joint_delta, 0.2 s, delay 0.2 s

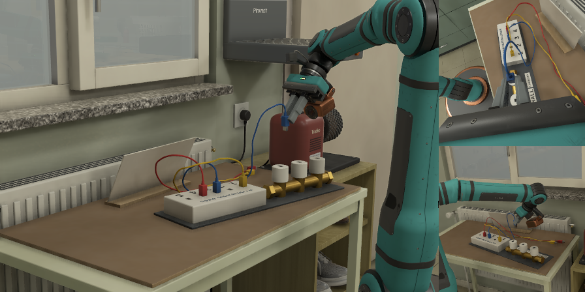R joints 47 -11 114 34 98 58, 426 -213 218, 19 61 -76, 95 -30 0, 14. Base. Camera -311 1401 512, 49 -84 -21, -86 -51 1

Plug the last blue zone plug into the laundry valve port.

R491500586525437464486 B500500500
